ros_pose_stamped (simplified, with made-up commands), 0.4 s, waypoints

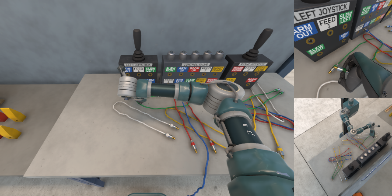R 569 76 48, 27 44 -86, 53 -81 -25, 3, tips 17 34 106, 18 58 108, 7 45 62, -10 43 56, -22 42 50. Base. Head 0 47. Camera 134 -2 520, 68 0 -73, 0 -100 0
pose: {position: {x: 0.5693, y: 0.0764, z: 0.0476}, orientation: {x: -0.931, y: -0.248, z: -0.193, w: 0.186}}
gripper: {position: 0.0028}
thumb: {thumb_x: 0.0170, thumb_y: 0.0342, thumb_z: 0.1057}
index: {index_x: 0.0182, index_y: 0.0585, index_z: 0.1076}
middle: {middle_x: 0.0066, middle_y: 0.0454, middle_z: 0.0624}
ring: {ring_x: -0.0102, ring_y: 0.0427, ring_z: 0.0558}
little: {little_x: -0.0218, little_y: 0.0417, little_z: 0.0504}
base: {forward: 0.0000, left: 0.0000, turn_left: 0.000}
head: {pan: -0.001, tilt: 0.821}

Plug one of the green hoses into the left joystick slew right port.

pose: {position: {x: 0.5914, y: 0.1005, z: 0.0425}, orientation: {x: -0.956, y: -0.018, z: -0.223, w: 0.188}}
gripper: {position: 0.0000}
thumb: {thumb_x: 0.0192, thumb_y: 0.0462, thumb_z: 0.0987}
index: {index_x: 0.0215, index_y: 0.0454, index_z: 0.0996}
middle: {middle_x: 0.0066, middle_y: 0.0455, middle_z: 0.0624}
ring: {ring_x: -0.0105, ring_y: 0.0428, ring_z: 0.0557}
little: {little_x: -0.0210, little_y: 0.0409, little_z: 0.0510}
base: {forward: 0.0002, left: 0.0000, turn_left: 0.000}
